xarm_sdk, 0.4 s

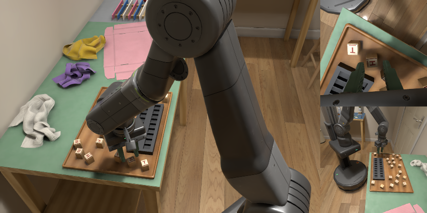R 449 145 862, 0 0 -100, 19 98 0, 32. Base. Camera -50 338 1552, 61 -39 -69, -58 -82 -5
arm.set_servo_cartesian([449.1, 144.9, 862.0, -180.0, 0.0, 169.3])
arm.set_gripper_position(247)
base.move(0.0, 0.0, 0.0)

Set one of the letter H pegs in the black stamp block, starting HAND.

arm.set_servo_cartesian([449.0, 141.4, 844.8, -180.0, 0.0, 169.3])
